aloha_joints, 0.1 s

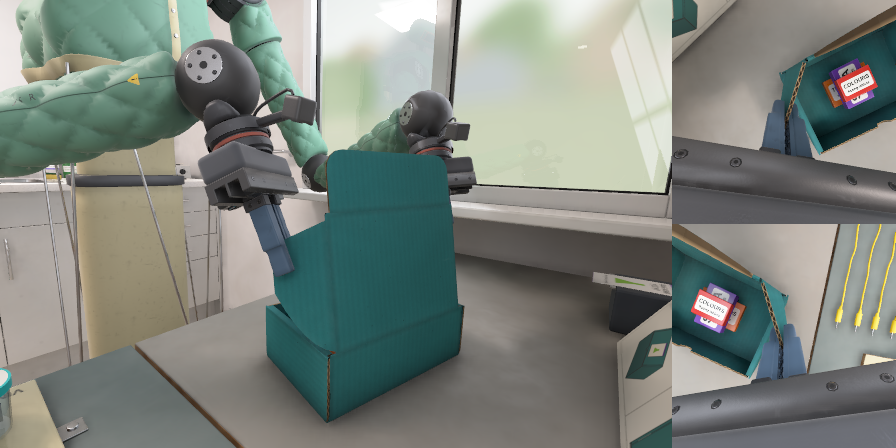R joints 21 21 -44 106 16 -83 16, 707 -26 904, 41 13 -90, 50 -86 11, 2. L joints 11 23 -16 104 31 -81 -26, 744 242 904, 36 -23 -90, -71 -69 -11, 2. Torso joints 923. Base. Camera 988 -216 1004, -72 68 -17, 68 73 2
[0.188, 0.409, -0.282, 1.811, 0.545, -1.414, -0.452, 0.02, 0.358, 0.362, -0.775, 1.846, 0.286, -1.440, 0.287, 0.02, 0.923, 0.000, 0.000, 0.000]

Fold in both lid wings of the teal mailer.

[0.156, 0.374, -0.257, 1.825, 0.486, -1.364, -0.370, 0.00, 0.315, 0.322, -0.762, 1.854, 0.152, -1.443, 0.429, 0.00, 0.923, 0.000, 0.000, 0.000]
